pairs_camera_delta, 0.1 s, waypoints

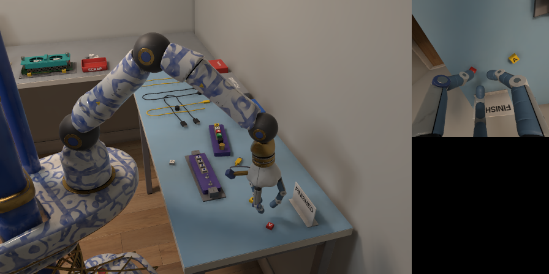R 165 189 1050, 10 84 53, 50 -50 70, 29, tips 0 -22 147, 19 11 146, -19 11 147. Base. Camera 806, 1 -83 -55

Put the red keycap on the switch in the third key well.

position x=+10 y=+12 z=-6 rotation rx=+0.9 ry=-0.1 rz=+4.5 grip=+1 thumb thumb_x=+0 thumb_y=+0 thumb_z=+0 index index_x=+0 index_y=+0 index_z=+0 middle middle_x=+0 middle_y=+0 middle_z=+0 | base forward=+0 left=+0 turn_left=+0.0
